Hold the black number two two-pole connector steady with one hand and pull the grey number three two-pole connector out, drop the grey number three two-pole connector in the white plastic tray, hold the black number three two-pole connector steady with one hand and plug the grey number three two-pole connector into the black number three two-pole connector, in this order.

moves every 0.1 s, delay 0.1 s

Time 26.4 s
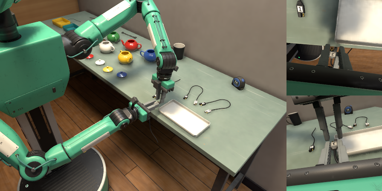C539 R518677450579509560560500420016e396684369 L521676454492599493560500420021e500579536

L494504497
hold
hold
hold
L498499501500499500479
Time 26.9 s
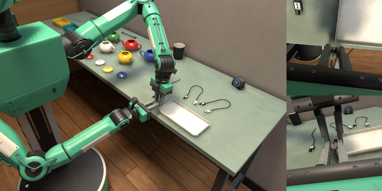C539 R518677450579509560560500420016e396684369 L520678453492599493560500420021e500580535

hold
L499499500
hold
hold
hold
R498498500500500500529
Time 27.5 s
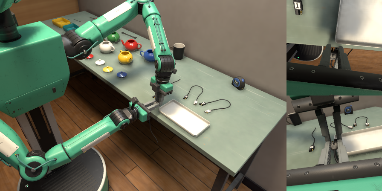C539 R518677450579509560560500420016e396684369 L520678453492599493561500420016e500580535

hold
hold
hold
R499499500
hold
